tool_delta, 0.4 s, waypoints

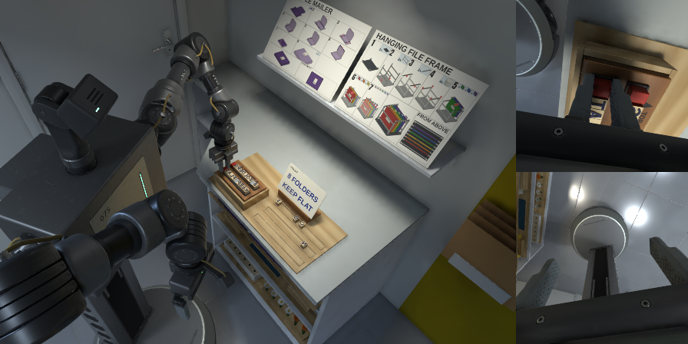R -111 789 372, 0 100 0, -33 0 -94, 110. L -105 1134 1072, 0 100 0, 78 0 62, 21. Camera 1223, 2 73 68, 100 -3 0

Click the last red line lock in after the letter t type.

R498504502500500500500 L499500516500500500490
